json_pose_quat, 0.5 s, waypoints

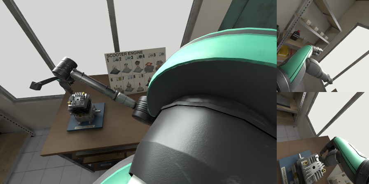R 564 -184 216, 7 -2 -100, 99 -12 7, 0, tips 16 36 124, 16 56 125, 7 45 63, -10 42 56, -22 42 51. L 402 388 519, 63 -77 -9, -78 -61 -14, 96, tips 15 12 123, 21 -106 124, 4 -106 125, -13 -107 122, -28 -104 102. Base. Head -54 48. Camera 47 -64 643, 39 -55 -74, -81 -58 0
{"right": {"position": [0.564, -0.184, 0.216], "rotation": [0.028, 0.749, 0.661, 0.019], "gripper": 0.000, "thumb": [0.016, 0.036, 0.124], "index": [0.016, 0.056, 0.125], "middle": [0.007, 0.045, 0.063], "ring": [-0.010, 0.042, 0.056], "little": [-0.022, 0.042, 0.051]}, "left": {"position": [0.402, 0.388, 0.519], "rotation": [0.245, 0.644, -0.365, 0.627], "gripper": 0.096, "thumb": [0.015, 0.012, 0.123], "index": [0.021, -0.106, 0.124], "middle": [0.004, -0.106, 0.125], "ring": [-0.013, -0.107, 0.122], "little": [-0.028, -0.104, 0.102]}, "base": [0.000, 0.000, 0.000], "head": [-0.948, 0.830]}

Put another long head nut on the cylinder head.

{"right": {"position": [0.564, -0.185, 0.205], "rotation": [0.029, 0.750, 0.661, 0.022], "thumb": [0.016, 0.045, 0.121], "index": [0.018, 0.046, 0.122], "ring": [-0.010, 0.042, 0.057], "little": [-0.021, 0.041, 0.051]}, "left": {"position": [0.402, 0.387, 0.520], "rotation": [0.244, 0.644, -0.365, 0.626]}}
